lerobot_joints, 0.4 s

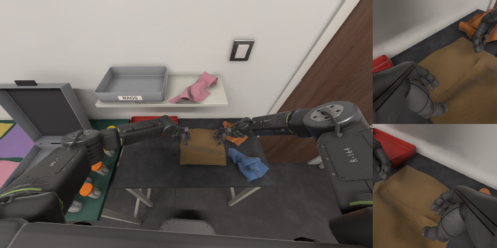R joints 84 28 -141 70 -12 15 158, 541 -140 56, -36 40 -84, 92 26 -27, 33, tips 13 17 105, 18 62 105, 3 62 106, -11 62 102, -23 64 92. L joints 56 26 -87 77 61 -43 58, 524 19 63, -34 -38 -86, -94 15 31, 33, tips 12 -17 105, 18 -62 105, 3 -63 105, -11 -63 102, -23 -64 92. Torso joints 843. Base. Camera 131 4 707, 63 4 -78, 6 -100 0
{"right_j1.pos": 83.9, "right_j2.pos": 27.6, "right_j3.pos": -140.8, "right_j4.pos": 70.2, "right_j5.pos": -12.3, "right_j6.pos": 14.6, "right_j7.pos": 157.9, "right_grip.pos": 40, "right_thumb_x.pos": 12.6, "right_thumb_y.pos": 16.6, "right_thumb_z.pos": 104.5, "right_index_x.pos": 18.1, "right_index_y.pos": 61.8, "right_index_z.pos": 105.4, "right_middle_x.pos": 3.1, "right_middle_y.pos": 61.9, "right_middle_z.pos": 105.6, "right_ring_x.pos": -10.7, "right_ring_y.pos": 62.4, "right_ring_z.pos": 102.1, "right_little_x.pos": -23.0, "right_little_y.pos": 64.1, "right_little_z.pos": 92.2, "left_j1.pos": 56.4, "left_j2.pos": 26.1, "left_j3.pos": -87.3, "left_j4.pos": 77.1, "left_j5.pos": 61.4, "left_j6.pos": -42.7, "left_j7.pos": 58.1, "left_grip.pos": 41, "left_thumb_x.pos": 12.5, "left_thumb_y.pos": -16.7, "left_thumb_z.pos": 104.6, "left_index_x.pos": 17.6, "left_index_y.pos": -62.1, "left_index_z.pos": 105.2, "left_middle_x.pos": 3.2, "left_middle_y.pos": -62.5, "left_middle_z.pos": 105.1, "left_ring_x.pos": -10.5, "left_ring_y.pos": -62.6, "left_ring_z.pos": 102.4, "left_little_x.pos": -23.4, "left_little_y.pos": -64.3, "left_little_z.pos": 91.9, "t1.pos": 842.7, "forward.pos": 0.0, "left.pos": 0.0, "turn_left.pos": 0.0}

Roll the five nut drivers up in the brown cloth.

{"right_j1.pos": 86.9, "right_j2.pos": 28.6, "right_j3.pos": -144.2, "right_j4.pos": 81.3, "right_j5.pos": -13.5, "right_j6.pos": -0.6, "right_j7.pos": 157.2, "right_grip.pos": 52, "right_thumb_x.pos": 12.5, "right_thumb_y.pos": 10.2, "right_thumb_z.pos": 104.6, "right_index_x.pos": 18.1, "right_index_y.pos": 67.2, "right_index_z.pos": 105.4, "right_middle_x.pos": 3.1, "right_middle_y.pos": 67.2, "right_middle_z.pos": 105.7, "right_ring_x.pos": -10.7, "right_ring_y.pos": 69.3, "right_ring_z.pos": 102.1, "right_little_x.pos": -23.1, "right_little_y.pos": 70.0, "right_little_z.pos": 91.6, "left_j1.pos": 55.7, "left_j2.pos": 27.4, "left_j3.pos": -89.4, "left_j4.pos": 85.5, "left_j5.pos": 45.2, "left_j6.pos": -45.6, "left_j7.pos": 71.9, "left_grip.pos": 55, "left_thumb_x.pos": 12.4, "left_thumb_y.pos": -9.3, "left_thumb_z.pos": 104.7, "left_index_x.pos": 17.6, "left_index_y.pos": -67.8, "left_index_z.pos": 105.2, "left_middle_x.pos": 3.2, "left_middle_y.pos": -69.4, "left_middle_z.pos": 105.1, "left_ring_x.pos": -10.5, "left_ring_y.pos": -68.3, "left_ring_z.pos": 102.4, "left_little_x.pos": -23.3, "left_little_y.pos": -70.9, "left_little_z.pos": 91.9, "t1.pos": 843.0, "forward.pos": -0.1, "left.pos": 0.0, "turn_left.pos": 0.0}
